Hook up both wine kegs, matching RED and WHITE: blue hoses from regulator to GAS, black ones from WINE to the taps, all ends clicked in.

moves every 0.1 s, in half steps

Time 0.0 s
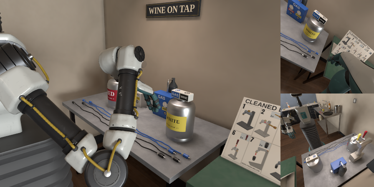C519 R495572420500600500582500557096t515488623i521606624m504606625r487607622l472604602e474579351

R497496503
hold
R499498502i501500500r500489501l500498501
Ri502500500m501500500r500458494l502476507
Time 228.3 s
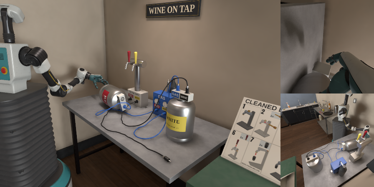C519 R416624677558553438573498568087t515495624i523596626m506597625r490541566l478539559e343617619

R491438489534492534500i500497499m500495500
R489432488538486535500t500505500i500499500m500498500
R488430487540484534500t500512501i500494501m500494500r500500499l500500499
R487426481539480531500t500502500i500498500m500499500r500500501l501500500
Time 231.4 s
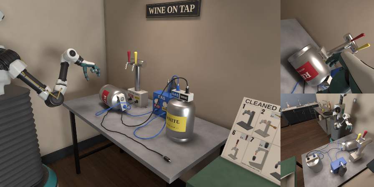C519 R413588610533594495570480569076t515501625i524593625m506592625r490541566l478539560e361611555

hold
hold
hold
hold
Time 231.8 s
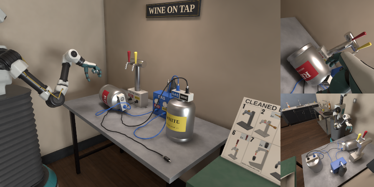C519 R415589610532594494570481569076t515501625i524593625m506592625r490541566l478539560e361611555

hold
R496496499
hold
hold
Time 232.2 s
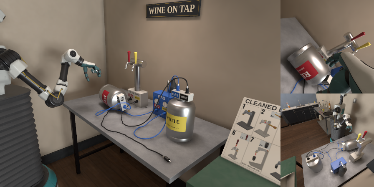C519 R414589610532594494570480568076t515501625i524593625m506592625r490541566l478539560e361611555

hold
R530492489497502510500
R569490477492502522500
R601496465493502533500
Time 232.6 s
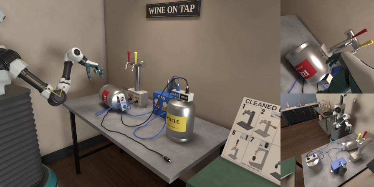C519 R421588608525596490572488568076t515501625i524593625m506592625r490541566l478539560e369605549

R615504461496504541500
R612508458507502545500
R605510460516500543500
R592516463524502539500
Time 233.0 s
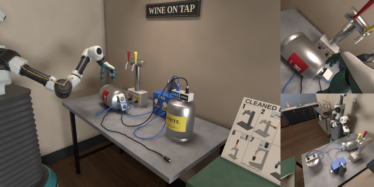C519 R443591600494600492573509568076t515501625i524593625m506592625r490541566l478539560e384586538

R580526468530502536500
R571536471534502531500
R563538478542504522500
R557536483551508514500
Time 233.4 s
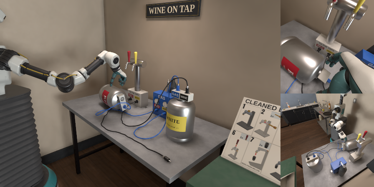C519 R457597595472595512571512569076t515501625i524593625m506592625r490541566l478539560e387577536

R546534476554512507500
R535532472553516503500
R524530468547516503500
R516526469540516502500
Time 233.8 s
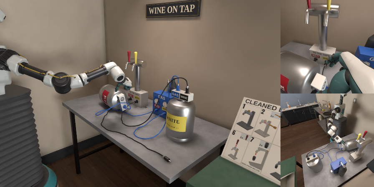C519 R467605591469580552577489562076t515501625i524593625m506592625r490541566l478539560e387575525

R508522475531514500500
R503516481523510501500
R501506490513506500500
hold
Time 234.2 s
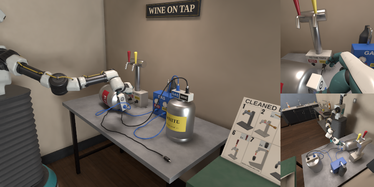C519 R469609588473570567582480554076t515501625i524593625m506592625r490541566l478539560e385575519

hold
hold
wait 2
R493494499
R490494499
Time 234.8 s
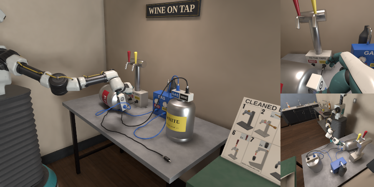C519 R469609588473570567582480554076t515501625i524593625m506592625r490541566l478539560e385575519

hold
hold
hold
R491520511503500497500t500503500i500497500m500497500
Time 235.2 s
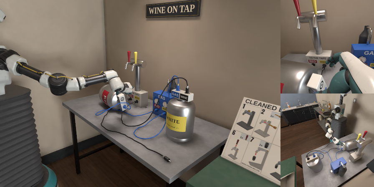C519 R468609588474570567582480554076t515501625i524593625m506592625r490541566l478539560e385575518

R483544523505500497500t500507501r500500499l501500499
R480558533505502497500t501527499i499487501m500487499r500500497l501500498
R480552538t500509500i500495500m500495499r500500499l500500499
R483538535501500498500t501524496i499486499m500487498r500500498l500500498
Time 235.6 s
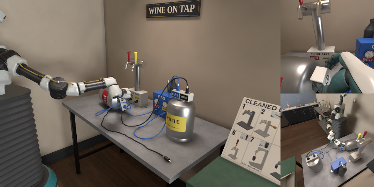C519 R465621595475568569582476552051t516517625i523583626m506583625r490541565l479539558e383581521

R485524530t499486499i501506499m500507500r500500502l500500501
R490510515m500507501
Rt499479500i501509500m500510501
Rt500493500i500504500m500503501
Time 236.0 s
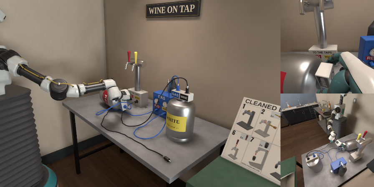C519 R464624598475568569582476553071t515503624i524590625m506590625r490541566l479539559e382584524

Rt500506500i500495500m500495500
R496496499t500507500i500495500m500495500
Ri500495500m500495500
Rt500506500i500497500m500497500r500500499
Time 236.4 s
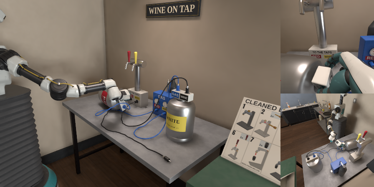C519 R464624598475568569582476553061t515509624i524585625m506584625r490541566l479539559e382585524

Rt501524497i499488499m500489498r500500497l500500498
Rt503541490i498479497m500480495
Rt504539489i498480497m500481495r500500497l501500497
Rt505544480i498474494m499476492r500500497
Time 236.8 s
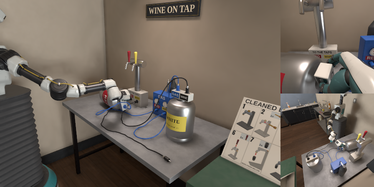C519 R464624598475568569582476553040t516523624i523578625m506578624r491540563l479539557e382585524

Rt505547476i498471492m499474490l501501498
Rt506552471i498465489m499468488r499500497l500500498
Rl500500498
Rr500500497l500500498
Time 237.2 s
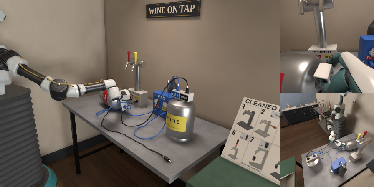C519 R465624598475568569582477552039t516522624i526576625m506576625r490540560l479540554e382584524

Rt506553470r500501497l500501498
hold
hold
R493488502500500497500r500501498l500501498
R492484504498500496500
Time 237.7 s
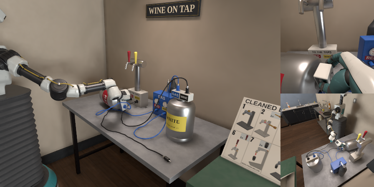C519 R465624598476569568582477552039t516522624i526576625m506576625r490542557l478541552e382584523

R489476507495498493500
R487468510492498494500t506554469r499502499
R484458515492498494500
R481448523492498491500
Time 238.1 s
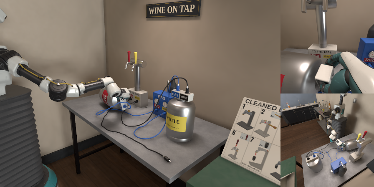C519 R464622599478574564582478554039t512520624i526574625m505574625r490543556l478542551e382584520

R478440526491498489500i495470490
R474436531489498488500
R473438535488496487500
R472440536488496487500
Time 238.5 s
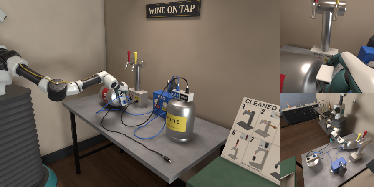C519 R461613603484582555580478556039t510520624i524574625m505574625r489543556l478542551e381582517

R472442539488496490500
R471446541488496490500
R471450541488496490500
R470456538489496491500
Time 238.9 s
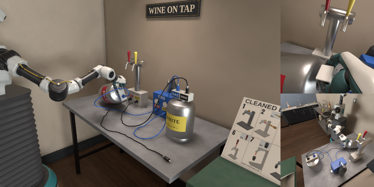C519 R458605608490588546579479558039t510520624i524574625m505574625r489543556l478542551e382584521

R473464535494496492500
R475472529495496493500
R481482523t513560465i496464487m500466485
R484488518
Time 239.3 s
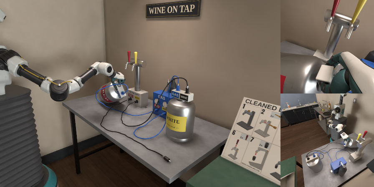C519 R456602610493590542578478559039t508520624i520574625m505574625r489543556l478542551e382586524

hold
hold
hold
hold
hold
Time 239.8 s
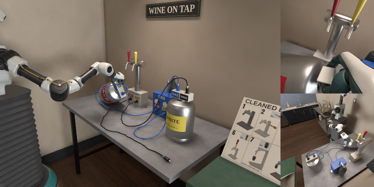C519 R457602610493590542578478559039t506518623i517572625m504571625r489543556l478542551e382586525

hold
R482484521497496497500
R476474532491496495500
R471466541488496492500
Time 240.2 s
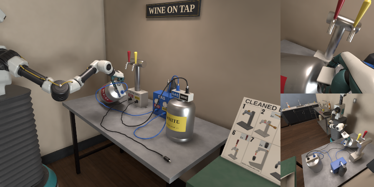C519 R455599612496593538577479560039t506517623i517571625m504571625r489543556l478542551e382587528

R468466544487496491500
R467466545485498490500
R467466548483498489500
R466466550483496489500
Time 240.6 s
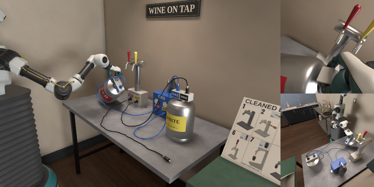C519 R451593620503596526575480563039t507517623i517571625m504571625r489543556l478542551e381591541

R467468548482496490500
R467470548482498490500
R467472548483498489500
R467474548482498487500
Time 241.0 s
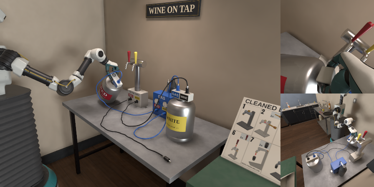C519 R446588628511598514573483566039t508517624i517571625m505571625r489543556l478542551e377593560

R467474545482498487500
R466476547482498487500
R467478548482500487500
R466478550482500487500
